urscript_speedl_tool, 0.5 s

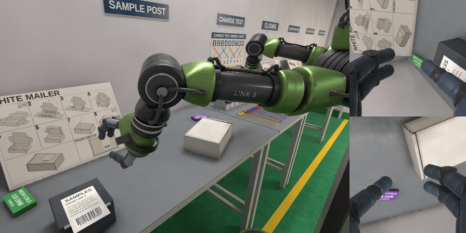R 302 236 878, -37 93 -7, -59 -29 -76, 39, tips 0 -28 145, 12 28 146, -12 27 146. L -154 229 397, -70 50 52, 33 86 -39, 32, tips 0 25 145, 12 -24 146, -12 -25 147. Base. Camera 432, 0 37 93, 100 0 0

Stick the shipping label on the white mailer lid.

speedl(in_tool([0.000, 0.001, 0.000, 0.00, 0.00, 0.00]), a=5) # right
rq_move(176) # right
set_thumb([0.000, 0.000, 0.000]) # right
set_index([0.000, 0.000, 0.000]) # right
set_middle([0.000, 0.000, 0.000]) # right
speedl(in_tool([-0.095, 0.189, -0.121, -0.01, 0.30, -0.03]), a=5) # left
rq_move(190) # left
set_thumb([0.000, 0.000, 0.000]) # left
set_index([0.000, 0.000, 0.000]) # left
set_middle([0.000, 0.000, 0.000]) # left
set_base([0.000, 0.000, 0.000])
